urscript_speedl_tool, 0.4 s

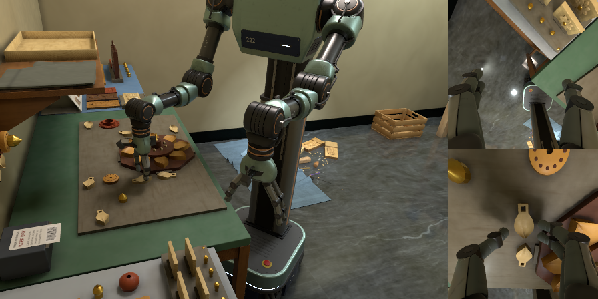R -252 668 1069, 0 100 0, -42 0 91, 47, tips 0 -33 145, 12 32 146, -12 31 146. L 102 529 706, 0 100 0, -86 0 52, 126, tips 0 75 145, 12 -74 147, -12 -74 147. Base. Camera 720, 2 47 88, 100 -5 0

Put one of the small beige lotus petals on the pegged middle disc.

speedl(in_tool([0.001, 0.000, 0.004, 0.01, 0.00, 0.01]), a=5) # right
rq_move(159) # right
set_thumb([0.000, 0.000, 0.000]) # right
set_index([0.000, 0.000, 0.000]) # right
set_middle([0.000, 0.000, 0.000]) # right
speedl(in_tool([0.000, 0.000, 0.000, 0.00, 0.00, 0.00]), a=5) # left
rq_move(0) # left
set_thumb([0.000, 0.000, 0.000]) # left
set_index([0.000, 0.000, 0.000]) # left
set_middle([0.000, 0.000, 0.000]) # left
set_base([0.000, 0.000, 0.000])
